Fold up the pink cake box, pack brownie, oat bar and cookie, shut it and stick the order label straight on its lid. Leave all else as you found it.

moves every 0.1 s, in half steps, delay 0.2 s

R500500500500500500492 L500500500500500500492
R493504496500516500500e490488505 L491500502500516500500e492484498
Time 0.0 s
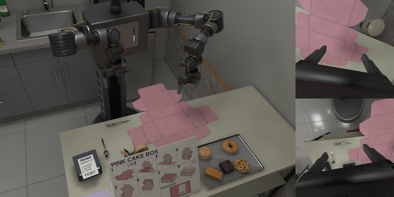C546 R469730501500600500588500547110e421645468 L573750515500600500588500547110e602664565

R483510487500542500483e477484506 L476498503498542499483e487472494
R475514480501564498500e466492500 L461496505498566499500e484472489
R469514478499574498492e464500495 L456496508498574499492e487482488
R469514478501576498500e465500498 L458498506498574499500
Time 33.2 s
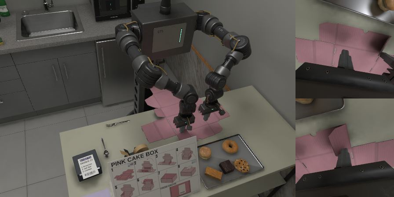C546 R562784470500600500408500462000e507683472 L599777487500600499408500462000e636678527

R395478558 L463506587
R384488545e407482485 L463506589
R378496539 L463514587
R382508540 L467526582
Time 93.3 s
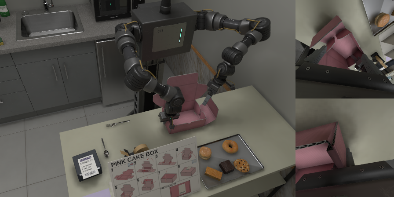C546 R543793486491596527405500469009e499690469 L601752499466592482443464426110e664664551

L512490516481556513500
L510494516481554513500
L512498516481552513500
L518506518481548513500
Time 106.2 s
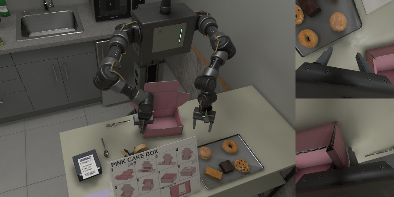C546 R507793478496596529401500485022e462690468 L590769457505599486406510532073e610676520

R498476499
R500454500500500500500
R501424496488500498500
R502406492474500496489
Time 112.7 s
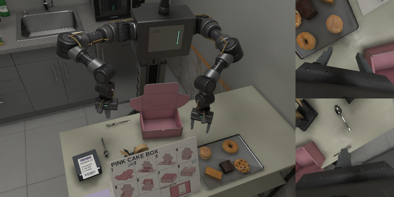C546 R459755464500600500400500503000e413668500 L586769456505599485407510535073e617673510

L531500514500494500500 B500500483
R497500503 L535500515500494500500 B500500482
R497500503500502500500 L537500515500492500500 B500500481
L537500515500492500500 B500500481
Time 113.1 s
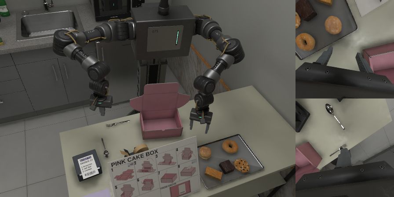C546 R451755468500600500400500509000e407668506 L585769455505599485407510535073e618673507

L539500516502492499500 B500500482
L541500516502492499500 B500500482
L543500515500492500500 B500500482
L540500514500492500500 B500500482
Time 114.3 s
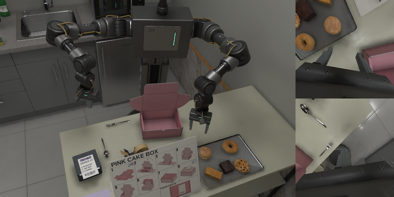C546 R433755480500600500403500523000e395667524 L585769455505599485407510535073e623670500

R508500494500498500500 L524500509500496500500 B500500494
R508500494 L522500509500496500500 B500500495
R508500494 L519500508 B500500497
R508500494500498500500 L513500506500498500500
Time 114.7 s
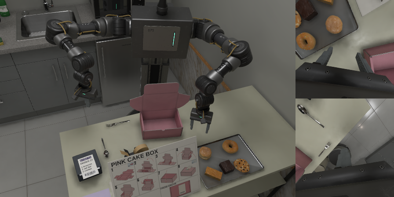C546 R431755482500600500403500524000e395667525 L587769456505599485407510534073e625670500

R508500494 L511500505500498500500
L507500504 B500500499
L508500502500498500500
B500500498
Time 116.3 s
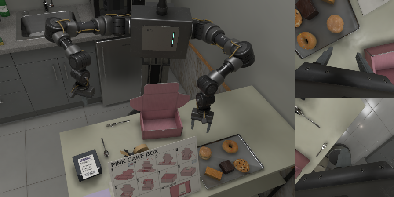C546 R426755486500600500404500528000e391667531 L587769456505599485406510534073e626670497

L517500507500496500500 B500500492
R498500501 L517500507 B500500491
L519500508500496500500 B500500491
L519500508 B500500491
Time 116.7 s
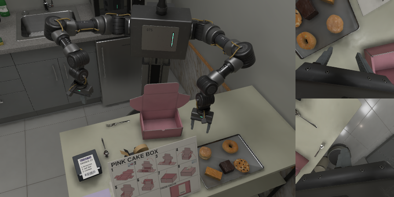C546 R424755488500600500405500530000e389667535 L587769456505599485407510534073e627670496

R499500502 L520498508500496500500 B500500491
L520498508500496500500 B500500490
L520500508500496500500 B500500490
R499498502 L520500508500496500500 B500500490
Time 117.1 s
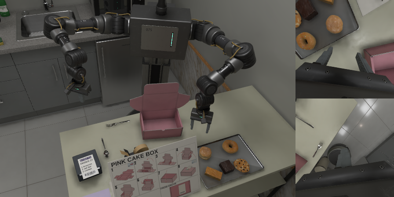C546 R421755492500600500406500533000e387667539 L586769456505599485407510535073e627670495

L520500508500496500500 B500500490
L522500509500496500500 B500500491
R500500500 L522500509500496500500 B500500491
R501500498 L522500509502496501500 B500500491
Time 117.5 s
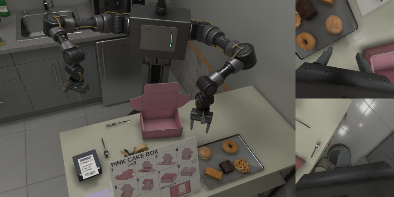C546 R417755495500600500407500536000e386667543 L586769456505599485407510535073e628670494

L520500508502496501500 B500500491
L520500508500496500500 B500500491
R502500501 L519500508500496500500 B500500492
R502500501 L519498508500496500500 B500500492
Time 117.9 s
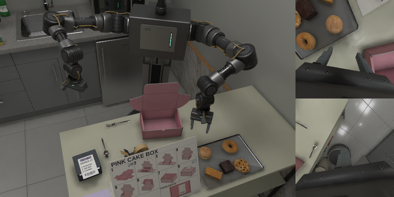C546 R414755498500600500408500538000e384667547 L586769456505599485407510535073e629670493

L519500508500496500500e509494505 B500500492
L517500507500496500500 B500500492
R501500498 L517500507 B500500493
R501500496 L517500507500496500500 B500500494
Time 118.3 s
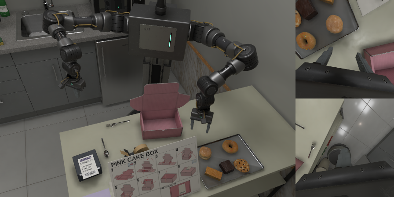C546 R412755500500600500408500540000e383667550 L586769456505599485407510535073e629669491

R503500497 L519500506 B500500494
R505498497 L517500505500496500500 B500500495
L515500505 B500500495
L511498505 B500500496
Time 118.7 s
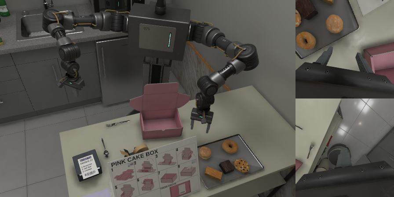C546 R411755502500600500409500542000e382667552 L587769456505599485407510534073e630669491

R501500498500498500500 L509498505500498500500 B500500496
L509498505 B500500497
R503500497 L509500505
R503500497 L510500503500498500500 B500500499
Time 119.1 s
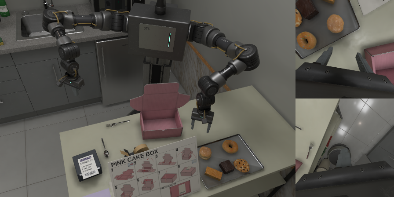C546 R410755503500600500409500542000e382667553 L587769456505599485406510534073e630669491

R503500497 B500500499
R502500499 L504500501
L503500503 B500500499
L505500504 B500500498
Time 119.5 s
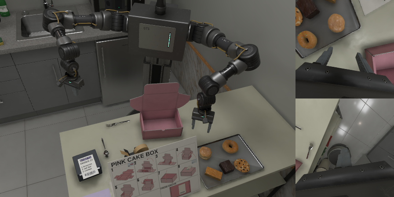C546 R410755503500600500409500542000e382667553 L588769456505599485406510533073e631669491

L506500502 B500500497
R497498503 L508500502500498500500 B500500495
R494500505 L508500502 B500500494
R493500508500502500500 L509500505 B500500492
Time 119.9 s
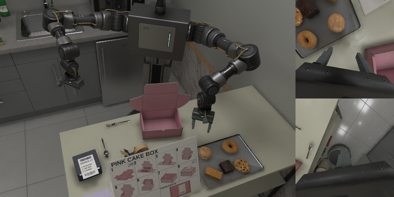C546 R409755504500600500410500543000e382667554 L588769456505599485406510534073e631669491

R493500508 L511500505500498500500 B500500491
R496500507 L515500507500496500500 B500500489
R496500507 L519500508 B500500488
R496500505500502500500 L520500508500496500500 B500500487
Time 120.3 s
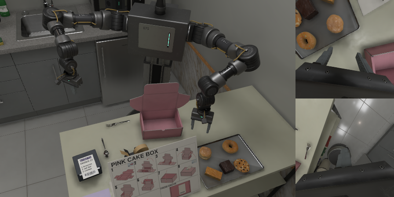C546 R406755508500600500411500546000e380667559 L587769456505599485407510534073e630669489

R496498505 L524500509500496500500 B500500486
R496498505 L528498511501494498500 B500500485
R496500505 L530500513501494498500 B500500484
R496500505 L531500514500494500500 B500500484
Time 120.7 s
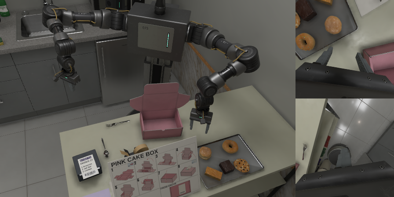C546 R402755513500600500413500550000e378667566 L585769455505599485407510536073e629669487

R496500505500502500500 L533500514500494500500 B500500483
L538500513500492500500 B500500482
R499500504 L537500515500492500500 B500500481
R499500504 L538500513500492500500 B500500481
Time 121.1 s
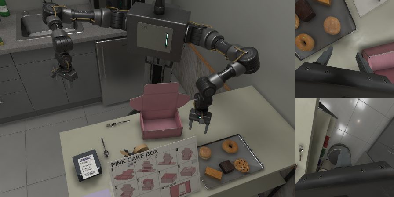C546 R397755520500600500416500554000e376667575 L584769455505599485407510536073e629670485

R499500504 L538498513500492500500 B500500481
L541500516500492500500 B500500481
L543500517500492500500e535498521 B500500482
R500500500 L543500517500492500500 B500500482
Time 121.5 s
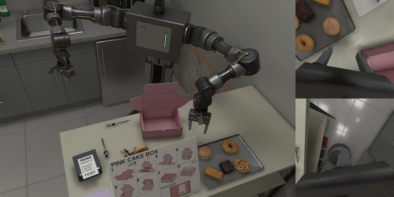C546 R393755528500600500419500559000e374667584 L583769455505599485407510536073e630670483

L542500515500492500500 B500500482
L539500516500492500500 B500500482
L539500516500492500500 B500500482
L539500516500492500500 B500500483
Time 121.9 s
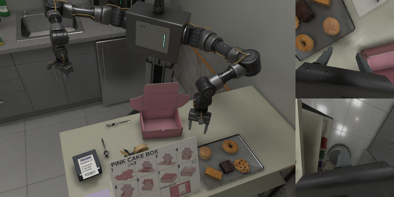C546 R389755536500600500423500563000e373667592 L583769455505599485407510536073e630671482

R502500499 L540500514500494500500 B500500484
R503500497 L538500513501494498500 B500500485
R504498495 L536500513501494498500 B500500486
R502498494 L534500512500492500500 B500500486
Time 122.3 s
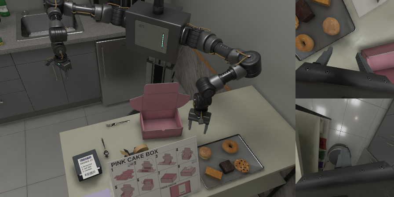C546 R386755543500600500426500567000e373667599 L584769455505599485407510536073e631672481

R502500494500498500500 L532500512500494500500 B500500487
R501500496 L531500514500494500500 B500500489
R502500494 L530500513500494500500 B500500491
R502500492 L528500511500494500500 B500500492
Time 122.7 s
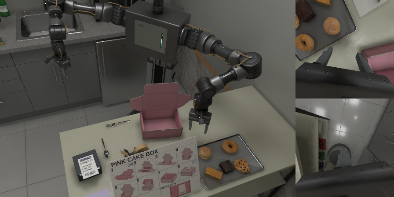C546 R384755547500600500428500569000e373667604 L584769455505599485407510536073e633674481

R502500492500498500500 L523500507500496500500 B500500492
R502500492 L519500508 B500500494
R502500492 L515500507500496500500 B500500496
R504500493 L515500507 B500500498
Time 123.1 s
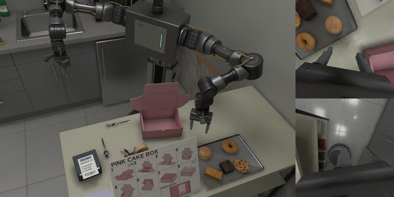C546 R383755549500600500429500570000e373667606 L586769455505599485407510535073e634675481

R504498493500498500500 L513500504
R504498493 L510500503
R502500492 L506500502500498500500
R502500494 L504500501
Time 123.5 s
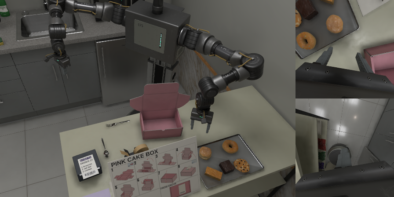C546 R383755549500600500429500570000e374667605 L587769456505599485407510534073e636676483

hold
hold
hold
L525500466501518498500e517516511
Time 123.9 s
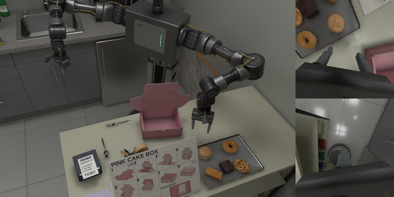C546 R384755548500600500428500570000e374667604 L588769456505599485406510533073e637676483

L548502431501536496500e528522519
L568504406502548494500
L569504402502550494500
L569504402500550494500e502512501
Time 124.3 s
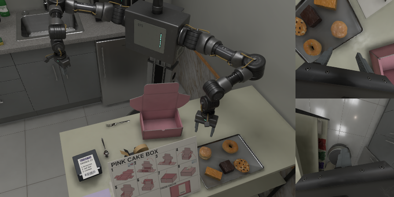C546 R384755548500600500428500570000e374667604 L597769444504599485416512553073e640679485

L567502403500550492500e492514491
L566502405500550492500e484512485
L564502404500548492500e470506474
L566502405501548490500
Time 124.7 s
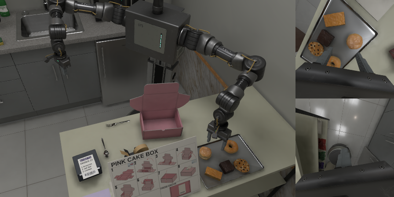C546 R384755548500600500428500570000e374667604 L609770426504599485438514577073e639681484

L560500411501544490500
L541500439500532492500e462510472
L520500466
hold
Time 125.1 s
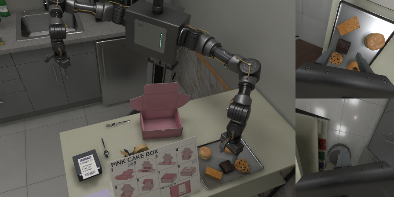C546 R384755547500600500428500570000e374667604 L619771413505599486459515590073e631682478

L502498499500500500500
L502500501500500500500
L500500500
hold
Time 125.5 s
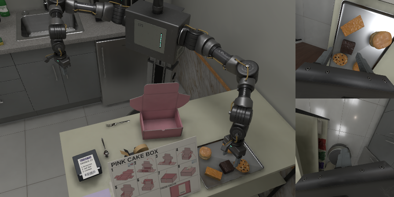C546 R384755548500600500428500570000e374667604 L620770411505599485460516590073e630683477

L499514502506500502500
L501538504513502504500
L502562507520504508500
L501572504522504509500
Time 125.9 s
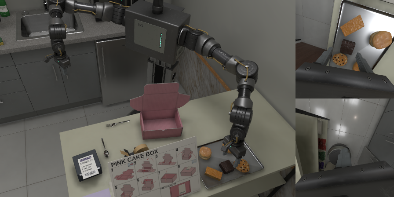C546 R384755548500600500428500570000e374667604 L620775412504599491461510591073e628684476

L501572502517502507500
L499572502
L501560502
L501544502
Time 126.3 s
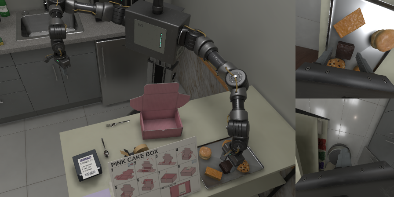C546 R384755547500600500428500570000e374667604 L620789412500600500462500592073e617693470

L502524501
L500514500
hold
hold
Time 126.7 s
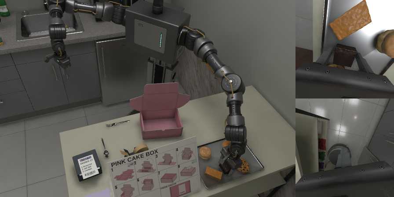C546 R384755547500600500428500570000e374667604 L620793413500600500462500592073e616697470

hold
L500498500500500500496
hold
hold
L500500500500500500496
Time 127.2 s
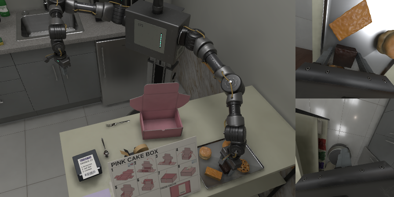C546 R384755548500600500428500570000e374667604 L620793412500600500462500592069e615697470

hold
L500500500500500500496
hold
L500500500500500500496
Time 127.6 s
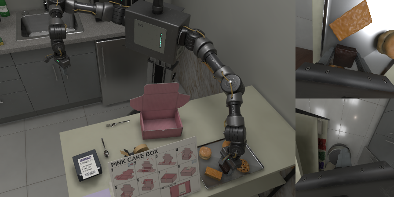C546 R384755548500600500428500570000e374667604 L620793412500600500462500592061e615697470

hold
L500500500500500500496
hold
L500500500500500500496
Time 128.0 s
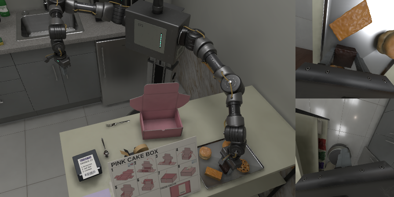C546 R384755548500600500428500570000e374667604 L620793412500600500462500592058e615697470

L500496500
L499488502
L500470500498500499496
L499448502496500499500
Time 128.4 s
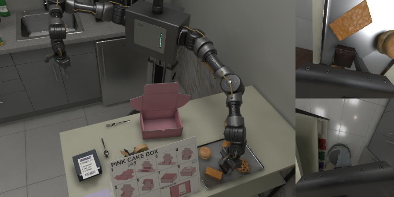C546 R384755548500600500428500570000e374667604 L620793412500600500462500592055e616697470

L502428501489500495496
L499414502480500492500
L499426502480500492496
L499456502487500496500
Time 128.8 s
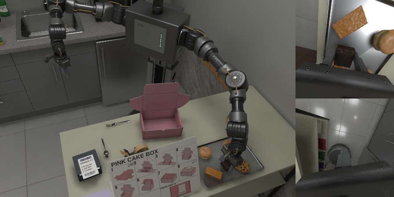C546 R384755547500600500428500570000e374667604 L620783412502600495462505592052e625688474

L500486500496500499496
hold
L499502498500500500496
hold
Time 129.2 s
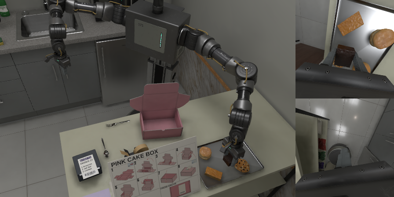C546 R384755548500600500428500570000e374667604 L620776413505599487462514592050e630685477

hold
hold
L500500500500500500496
L486498519500490500500
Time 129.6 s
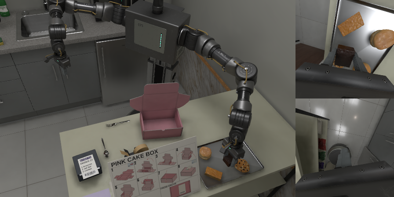C546 R384755548500600500428500570000e374667604 L620776412505599487462514592049e630685477

L459490552496472501500
L435482585495456503500
L423478598494448505500
L420478599496446505500
